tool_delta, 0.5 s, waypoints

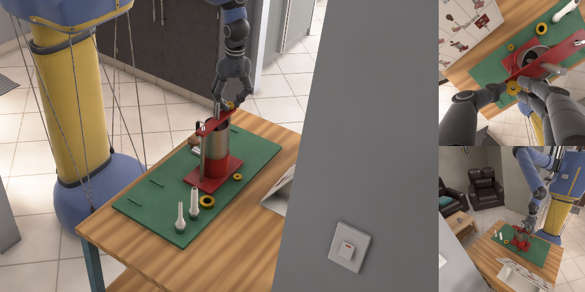R 80 893 1334, -1 100 -1, -96 -1 -29, 18, tips 0 -21 175, 15 19 177, -15 20 177. Base. Camera 2030, 3 63 78, 100 -5 0

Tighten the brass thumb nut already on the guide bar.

R502501499498498609485t500522490i500483493m500484494 B500500500
